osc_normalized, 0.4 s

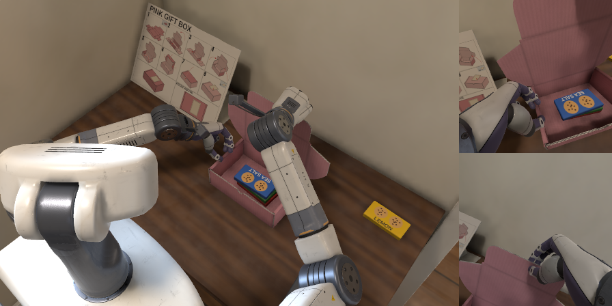R 645 128 1043, 37 32 -87, 91 3 40, 1, tips 15 37 124, 24 54 125, 6 52 125, -10 40 66, -21 39 59. L 549 255 848, 6 -41 -91, -99 -12 -1, 23, tips 18 -30 123, 24 -69 125, 7 -67 123, -10 -40 65, -21 -39 59. Base. Camera -14 -301 1866, 45 42 -79, 67 -74 -1

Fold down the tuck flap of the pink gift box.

[-0.191, -0.006, -0.037, 0.003, -0.203, 0.000, 1.00, 0.000, 0.022, -0.006, -0.002, -0.009, -0.001, -0.001, -0.009, -0.004, 0.002, 0.000, -0.023, 0.005, 0.000, -0.016, 0.000, 0.000, 0.000, 0.000, 0.000, 0.000, 0.39, 0.000, 0.000, 0.000, 0.000, 0.000, 0.000, 0.000, 0.000, 0.000, 0.000, 0.000, 0.000, 0.000, 0.000, 0.000, 0.000, 0.000, 0.000]
